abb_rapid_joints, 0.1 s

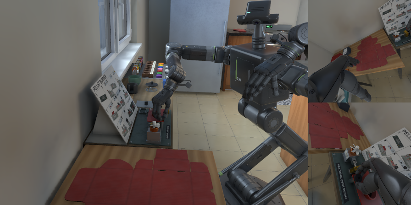R joints 100 27 -102 105 55 -60 67, 524 -13 79, -1 1 -100, 92 38 0, 17, tips 10 31 124, 25 63 125, 6 63 125, -10 42 56, -22 42 51. L joints -42 84 99 121 96 -100 25, 328 429 333, 0 0 -100, -100 0 0, 96, tips 15 12 123, 21 -106 124, 4 -106 125, -13 -107 122, -28 -104 102. Torso joints 201. Base. Camera 922 1155 630, -27 -89 -36, -96 28 2
T_ROB_R: MoveAbsJ [99.9,27.2,-101.6,104.6,55.1,-60.2,67.2], vmax, fine, tool0;
T_ROB_R: g_MoveTo 17.1;
T_ROB_R: Set_thumb [10.0,30.7,123.7];
T_ROB_R: Set_index [24.6,62.7,124.7];
T_ROB_R: Set_middle [6.0,63.1,125.1];
T_ROB_R: Set_ring [-10.1,41.9,56.2];
T_ROB_R: Set_little [-22.1,42.1,51.1];
T_ROB_L: MoveAbsJ [-41.8,83.9,98.6,120.8,95.9,-100.5,25.3], vmax, fine, tool0;
T_ROB_L: g_MoveTo 96.0;
T_ROB_L: Set_thumb [15.0,12.0,123.1];
T_ROB_L: Set_index [21.1,-105.6,124.2];
T_ROB_L: Set_middle [4.0,-106.2,125.3];
T_ROB_L: Set_ring [-12.6,-106.9,121.5];
T_ROB_L: Set_little [-28.2,-104.4,102.2];
Set_torso [201.3];
Set_base [0.0,0.0,0.0];

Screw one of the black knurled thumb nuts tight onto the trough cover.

T_ROB_R: MoveAbsJ [99.7,24.6,-101.2,104.8,52.0,-68.4,78.6], vmax, fine, tool0;
T_ROB_R: g_MoveTo 2.3;
T_ROB_R: Set_thumb [20.2,58.7,112.7];
T_ROB_R: Set_index [21.5,51.2,121.0];
T_ROB_R: Set_middle [6.0,51.1,120.0];
T_ROB_R: Set_ring [-10.2,42.1,56.1];
T_ROB_R: Set_little [-21.6,41.7,51.3];
